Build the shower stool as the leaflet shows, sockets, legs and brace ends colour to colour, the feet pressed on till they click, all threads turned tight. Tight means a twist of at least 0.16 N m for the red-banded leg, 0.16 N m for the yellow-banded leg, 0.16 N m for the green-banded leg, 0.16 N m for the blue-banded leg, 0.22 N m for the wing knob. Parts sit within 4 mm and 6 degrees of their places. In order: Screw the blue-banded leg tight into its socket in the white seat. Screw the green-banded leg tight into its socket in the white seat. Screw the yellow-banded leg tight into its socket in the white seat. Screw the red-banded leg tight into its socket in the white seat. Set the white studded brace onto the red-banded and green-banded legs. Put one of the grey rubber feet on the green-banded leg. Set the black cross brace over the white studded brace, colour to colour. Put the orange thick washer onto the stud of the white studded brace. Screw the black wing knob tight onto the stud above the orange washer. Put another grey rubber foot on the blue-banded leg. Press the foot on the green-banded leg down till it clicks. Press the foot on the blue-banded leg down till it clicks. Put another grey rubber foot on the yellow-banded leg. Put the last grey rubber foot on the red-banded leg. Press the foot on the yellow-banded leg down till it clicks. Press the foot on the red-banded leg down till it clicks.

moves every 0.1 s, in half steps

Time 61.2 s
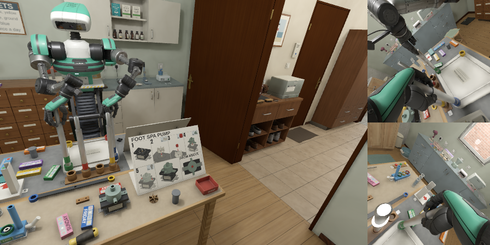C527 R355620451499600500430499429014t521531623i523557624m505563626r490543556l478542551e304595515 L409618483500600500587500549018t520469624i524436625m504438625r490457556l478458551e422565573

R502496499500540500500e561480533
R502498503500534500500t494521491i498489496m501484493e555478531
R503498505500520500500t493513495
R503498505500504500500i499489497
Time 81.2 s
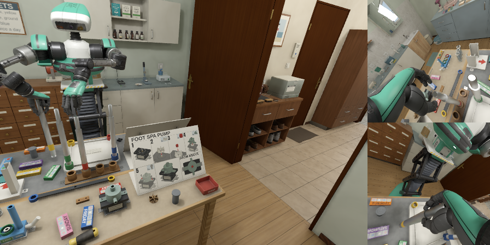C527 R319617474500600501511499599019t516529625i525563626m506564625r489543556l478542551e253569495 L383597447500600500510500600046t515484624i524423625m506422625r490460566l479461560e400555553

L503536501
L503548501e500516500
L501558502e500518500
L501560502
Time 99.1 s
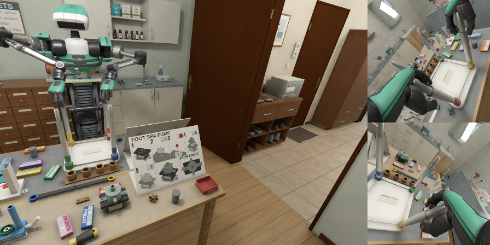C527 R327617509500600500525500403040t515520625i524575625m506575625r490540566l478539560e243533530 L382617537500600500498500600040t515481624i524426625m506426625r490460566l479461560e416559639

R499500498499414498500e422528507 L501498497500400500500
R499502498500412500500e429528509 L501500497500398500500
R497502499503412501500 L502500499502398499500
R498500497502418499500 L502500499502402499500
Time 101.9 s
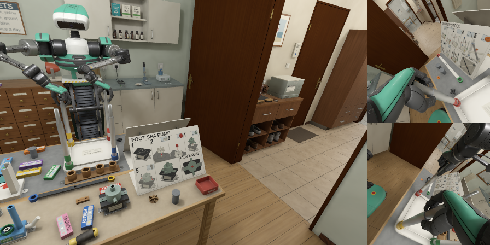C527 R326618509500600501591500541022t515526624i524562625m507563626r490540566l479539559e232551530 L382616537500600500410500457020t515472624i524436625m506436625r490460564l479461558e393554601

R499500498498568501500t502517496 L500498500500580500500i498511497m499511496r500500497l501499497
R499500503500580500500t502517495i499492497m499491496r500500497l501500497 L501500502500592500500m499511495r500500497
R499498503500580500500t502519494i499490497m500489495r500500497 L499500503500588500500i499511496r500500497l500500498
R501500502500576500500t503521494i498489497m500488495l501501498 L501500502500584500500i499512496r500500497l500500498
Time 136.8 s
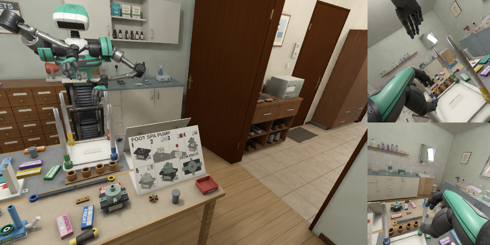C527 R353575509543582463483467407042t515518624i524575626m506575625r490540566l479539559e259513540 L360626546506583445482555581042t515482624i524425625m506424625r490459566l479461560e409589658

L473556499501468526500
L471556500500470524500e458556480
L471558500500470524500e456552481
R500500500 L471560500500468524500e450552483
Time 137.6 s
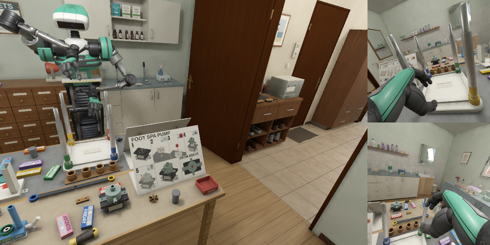C527 R353576509543582463483467407042t515518624i524575626m506575625r490540566l479539559e259513540 L348650546500584446431539561042t515482624i524425625m506424625r490459566l479461560e389610651

L474552508498468523500
L475550510497468524500
L477546513497468524500
L482536512497472521500
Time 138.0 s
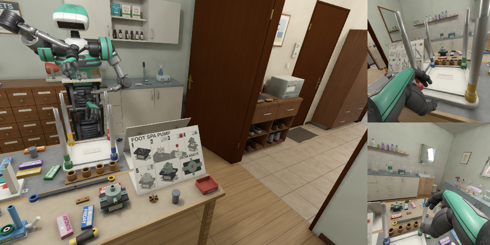C527 R353576509543582463483467407042t515518624i524575626m506575625r490540566l479539559e259513540 L343660548498583444413527542042t515482624i524425625m506424625r490459566l479461560e377617651

L487528509498480516500
L492516506498488508500
hold
hold
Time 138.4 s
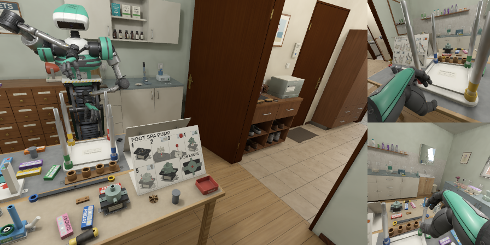C527 R353575509543582463483467407042t515518624i524575626m506575625r490540566l479539559e259513540 L342663549498582443409522535042t515482624i524425625m506424625r490459566l479461560e372620652

hold
B500502500
B501507500
B502516500
B504525500
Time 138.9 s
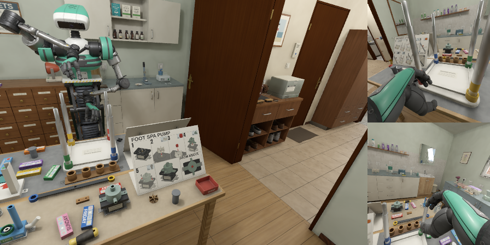C527 R354575509544582463482467407042t515518624i524575626m506575625r490540566l479539559e261513541 L343663550498582443409523536042t515482624i524425625m506424625r490459566l479461560e375620653

B506533500
B507540499
B508547499
B509553499
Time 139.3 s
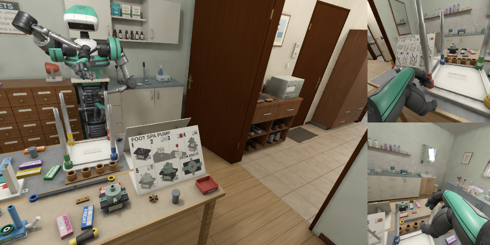C527 R368576514543582463482467407042t515518624i524575626m506575625r490540566l479539559e276513546 L357663555498582443409523536042t515482624i524425625m506424625r490459566l479461560e390620658

B510557500
B510561500
B510564500
B511567499
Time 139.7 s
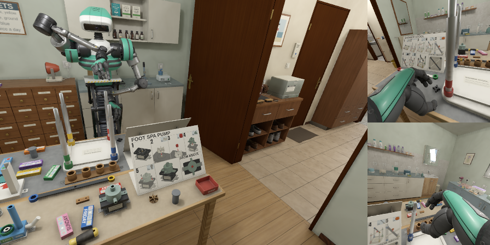C527 R394576524543582462482467407042t515518624i524575626m506575625r490540566l479539559e300513555 L383663564498582443409523536042t515482624i524425625m506424625r490459566l479461560e414620667

B511568499
B511567499
B511565500
B511562500
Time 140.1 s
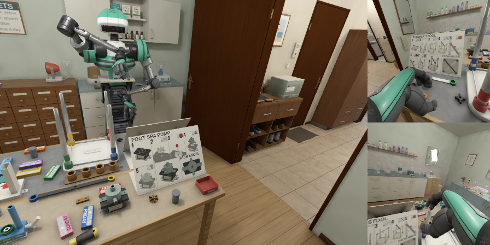C527 R420575534543582462482467407042t515518624i524575626m506575625r490540566l479539559e326513565 L409663574498582443409522536042t515482624i524425625m506424625r490459566l479461560e440620676

B510559499
B509554499
B508548500
B507541500
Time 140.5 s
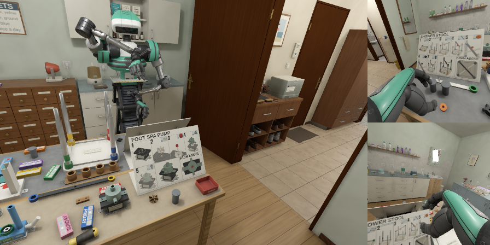C527 R442576542543582462482467407042t515518624i524575626m506575625r490540566l479539559e347513573 L431663582497582443409522536042t515482624i524425625m506424625r490459566l479461560e462620684

B506534500
B505527499
B503518500
B501509500
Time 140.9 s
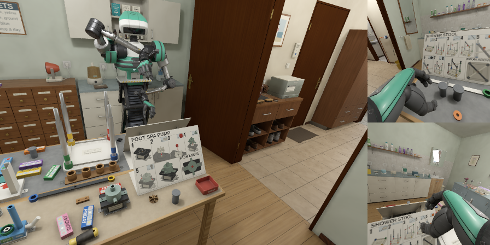C527 R453576545543582462482467407042t515518624i524575626m506575625r490540566l479539559e359513577 L442663586497582443410522536042t515482624i524425625m506424625r490459566l479461560e473620688

hold
L494498499
hold
hold
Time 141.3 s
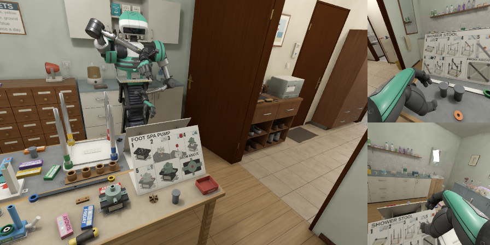C527 R453575546543582462482467407042t515518624i524575626m506575625r490540566l479539559e359513577 L442663586498582443410523536042t515482624i524425625m506424625r490459566l479461560e473620688

hold
hold
hold
hold
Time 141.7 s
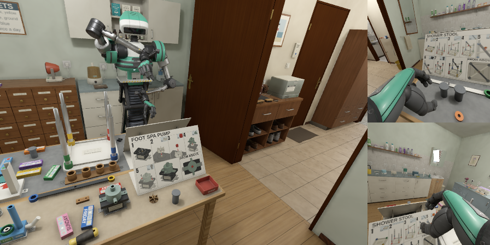C527 R453576546543582462482467407042t515518624i524575626m506575625r490540566l479539559e359513577 L443663586497582443409522536042t515482624i524425625m506424625r490459566l479461560e473620688

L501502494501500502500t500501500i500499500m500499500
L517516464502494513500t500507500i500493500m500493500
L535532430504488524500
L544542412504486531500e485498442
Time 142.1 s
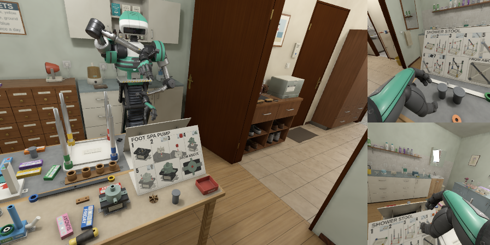C527 R453575546543582462482467407042t515518624i524575626m506575625r490540566l479539559e359513577 L446666579493582444407514533053t515487624i524419625m506419625r490459566l479461560e472620685

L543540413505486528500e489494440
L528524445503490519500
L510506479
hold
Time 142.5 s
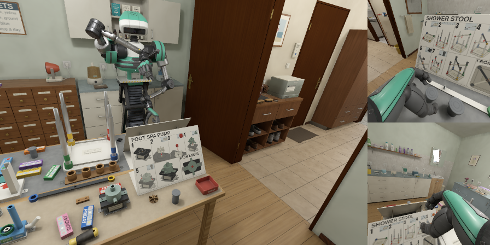C527 R453576545543582462482467407042t515518624i524575626m506575625r490540566l479539559e359513577 L451672567485582445404500526056t515489624i524418625m506418625r490459566l479461560e470619676

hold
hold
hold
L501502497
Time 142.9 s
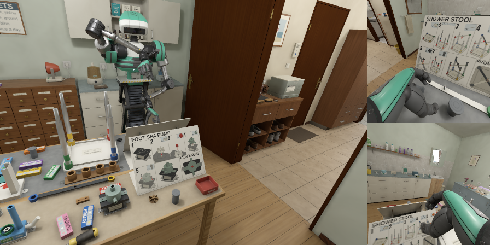C527 R453575546543582462482467407042t515518624i524575626m506575625r490540566l479539559e359513577 L451671568485582445404500526056t515489624i524418625m506418625r490459566l479461560e470619676

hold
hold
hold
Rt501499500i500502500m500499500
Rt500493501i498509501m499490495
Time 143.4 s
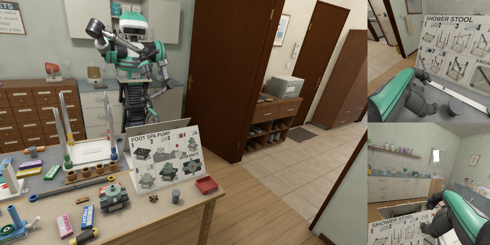C527 R453575546543582462482467407043t515518624i524576626m506574625r490540566l479539559e359513577 L451672567485582445404500526056t515489624i524418625m506418625r490459566l479461560e470619676

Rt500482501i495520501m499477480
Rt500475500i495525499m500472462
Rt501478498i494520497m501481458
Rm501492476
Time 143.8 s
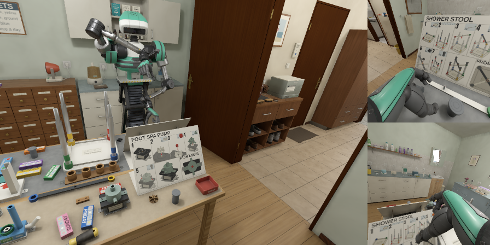C527 R453576546543582462482467407068t515491624i517604625m506544581r490540566l479539559e359513577 L451672567485582445404500526056t515489624i524418625m506418625r490459566l479461560e470619676

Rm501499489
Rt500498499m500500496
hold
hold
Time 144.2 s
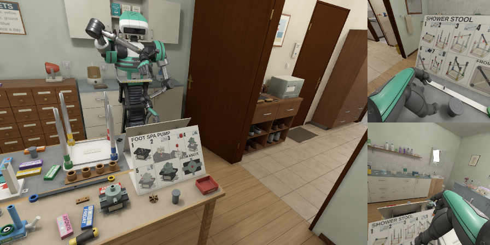C527 R453576546543582462482467407071t516488623i516604624m506543575r490540566l479539559e359513577 L451672567485582445404500526056t515489624i524418625m506418625r490459566l479461560e470619676

hold
R499524498501496504500t499511501i499495501 L521498513500502493500
R499552498501494509500t499516501i499489501e505530482 L544498526500502483500
R499582498501490512500t500515497i500488501e508550473 L567500539500502476500
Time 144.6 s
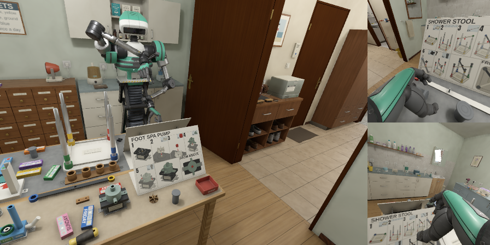C527 R453581545541584464485467407058t515498624i515597626m506543575r490540566l479539559e360516576 L456671570489583445404506527056t515489624i524418625m506418625r490459566l479461560e472619678

R499596498502488513500t500513490i500492498e508566468 L579502546500502471500
R499606498502486513500t501512484i500491490e507568471 L585502551501502470500
R500606500501486512500t501510487i501489483e509574474 L586500553503502469500
R500606500500486510500t501511492i501490485e510574479 L588498552502502467500
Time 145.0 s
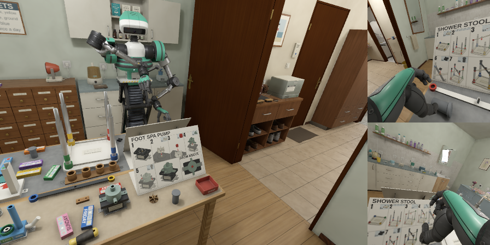C527 R453604545536588468498467406030t516516608i516579612m506543575r490540566l479539559e362529570 L475671581508584446408528529056t515489624i524418625m506418625r490459566l479461560e482616687

R498606501500486510500t500504497i501491492e504580481 L584500549501502470500
R500606500501484512500t500504499i500497498e505578487 L572502543502502474500
R500606500501484512500t500503500i500496500e500582490 L556500532503502479500e523484523
R499606498501486512500i500496500e503580493 L530500519501500487500e512490511
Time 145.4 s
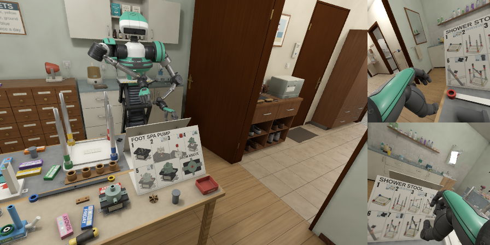C527 R452624546532590472510467406022t516521606i516574608m506543575r490540566l479539559e363546567 L489672589521582447414541531056t515489624i524418625m506418625r490459566l479461560e489612694

R499600498501486512500e507568500 L512496507
R497608499503486512500t500501499i501496498m500500499r500500499e505572504
R500606500505484514500t501500500i500500499r500501500
R499604498507484514500i500501500 L499498498
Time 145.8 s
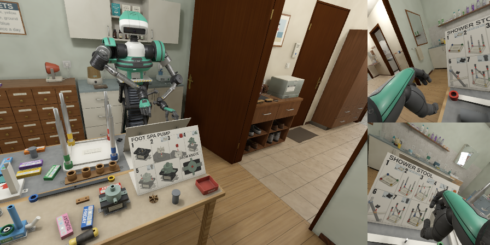C527 R452649545525594478524471407018t517523606i517570607m506543574r490540566l479539559e364560567 L490671589523582447415543531056t515489624i524418625m506418625r490459566l479461560e489611695

R502604499508484516500
R501606497510486518500e517562518
R502604499512484518500r500499500e523558520
R502600499517484522500e526556524
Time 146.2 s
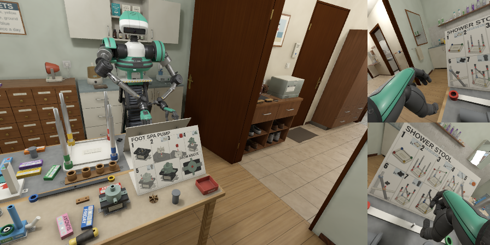C527 R452671545514598488538483409019t517523607i517571607m506543574r490540566l479539559e369572571 L490671589522582447415543531056t515489624i524418625m506418625r490459566l479461560e489611694

R502592496518486524500e531552528
R502576496517490522500e532542529
R503552498514492517500e527532525
R502524499
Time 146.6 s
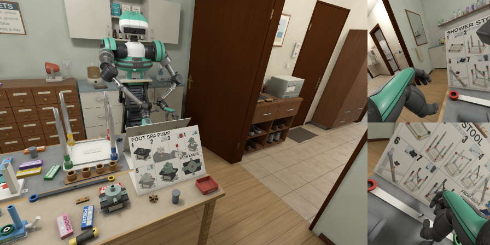C527 R451685545500600500546500411019t517523607i517571607m506543574r490540566l479539559e375581576 L490671589523582447415543530056t515489624i524418625m506418625r490459566l479461560e489611694

R500510500502498503500
hold
hold
R500520500
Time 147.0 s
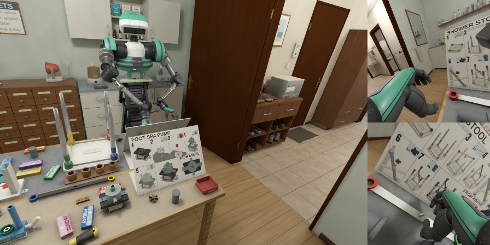C527 R451686545500600500546500411019t517523607i517571607m506543574r490540566l479539559e376582577 L490671589523582447415543530056t515489624i524418625m506418625r490459566l479461560e489611694

R500540500e504540524
R499552503
R497548499
R500538500499500498500
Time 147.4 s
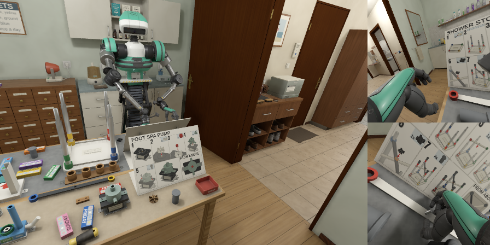C527 R451695545500600501546501411019t517523607i517571607m506543574r490540566l479539559e378590583 L490671589522582447415543530056t515489624i524418625m506418625r490459566l479461560e489611694

R500526500
R501514502
hold
hold
hold
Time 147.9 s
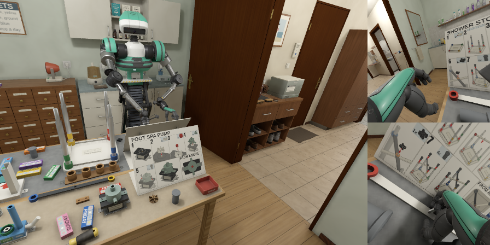C527 R451699545500600500546500411019t517523607i517571607m506543574r490540566l479539559e379593586 L490671589523582447415543530056t515489624i524418625m506418625r490459566l479461560e489611694

hold
R502500499
hold
R502500499i500500501
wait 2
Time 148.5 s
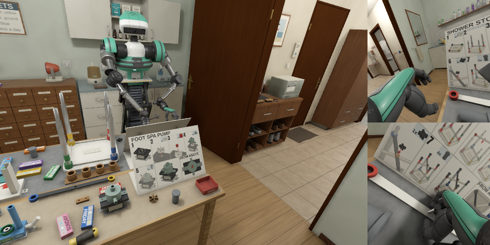C527 R452699545500600500546500411019t517523607i517570608m506543574r490540566l479539559e380593586 L490671589523582447415543530056t515489624i524418625m506418625r490459566l479461560e489611694

hold
Rt500505500i500495500
hold
Ri501495500
Rt500502500i501495500
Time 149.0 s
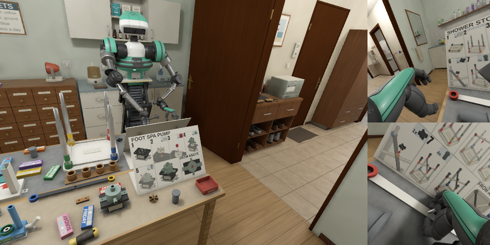C527 R452699545500600500546500411012t517528607i518565608m506543574r490540566l479539559e380593586 L490671589522582447415543530056t515489624i524418625m506418625r490459566l479461560e489611694

Rt500502500i500495500
Rt500502500i500495500
Rt500500499i500499499
Rt500503498i501496498m500500499r500501498l500500499
Rt501507496i502493496m500500497r500500497l501500497
R500500500t501508496i502492496r500500497
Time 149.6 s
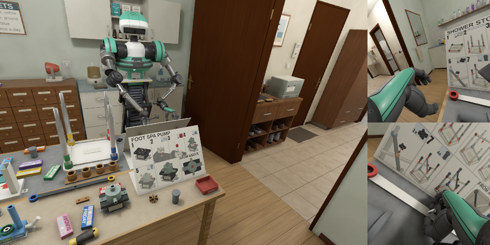C527 R451699545500600500546500411009t517529606i518562607m506543573r490540565l478539559e380593586 L490671589522582447415543530056t515489624i524418625m506418625r490459566l479461560e489611694

R500498500t500509497i501490496m500500497r500500497l501501497
R500492500m500500497r500500497
R499484498m500500497r500500497l500500498
R501476497m500500497r500500497l500500498
